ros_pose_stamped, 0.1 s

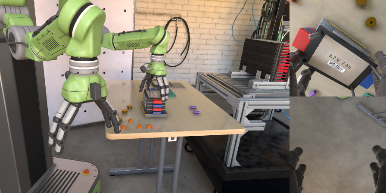R 411 -423 839, 0 0 -100, 61 79 0, 126, tips 18 -74 147, 18 74 147, -18 74 147, -18 -74 147. L 511 91 784, 0 0 -100, -76 64 0, 126, tips 19 78 145, 18 -71 147, -18 -53 152, -18 75 146. Base. Camera 606 -846 1099, -14 93 -33, 98 17 5
right_pose: {position: {x: 0.4110, y: -0.4231, z: 0.8393}, orientation: {x: -0.325, y: -0.946, z: 0.000, w: 0.000}}
right_gripper: {position: 0.1261}
right_thumb: {thumb_x: 0.0184, thumb_y: -0.0738, thumb_z: 0.1467}
right_index: {index_x: 0.0184, index_y: 0.0737, index_z: 0.1467}
right_middle: {middle_x: -0.0184, middle_y: 0.0737, middle_z: 0.1467}
right_ring: {ring_x: -0.0184, ring_y: -0.0737, ring_z: 0.1467}
left_pose: {position: {x: 0.5113, y: 0.0914, z: 0.7838}, orientation: {x: 0.422, y: -0.907, z: 0.001, w: 0.002}}
left_gripper: {position: 0.1261}
left_thumb: {thumb_x: 0.0186, thumb_y: 0.0780, thumb_z: 0.1451}
left_index: {index_x: 0.0184, index_y: -0.0710, index_z: 0.1471}
left_middle: {middle_x: -0.0184, middle_y: -0.0530, middle_z: 0.1518}
left_ring: {ring_x: -0.0184, ring_y: 0.0747, ring_z: 0.1457}
base: {forward: 0.0000, left: 0.0000, turn_left: 0.000}

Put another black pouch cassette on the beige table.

right_pose: {position: {x: 0.4108, y: -0.4231, z: 0.8394}, orientation: {x: -0.325, y: -0.946, z: 0.000, w: 0.000}}
left_pose: {position: {x: 0.5104, y: 0.0913, z: 0.8090}, orientation: {x: 0.419, y: -0.908, z: 0.000, w: 0.003}}
left_gripper: {position: 0.1179}
left_thumb: {thumb_x: 0.0186, thumb_y: 0.0771, thumb_z: 0.1450}
left_index: {index_x: 0.0184, index_y: -0.0588, index_z: 0.1503}
left_middle: {middle_x: -0.0184, middle_y: -0.0416, middle_z: 0.1527}
left_ring: {ring_x: -0.0184, ring_y: 0.0583, ring_z: 0.1507}
base: {forward: 0.0000, left: 0.0001, turn_left: 0.000}
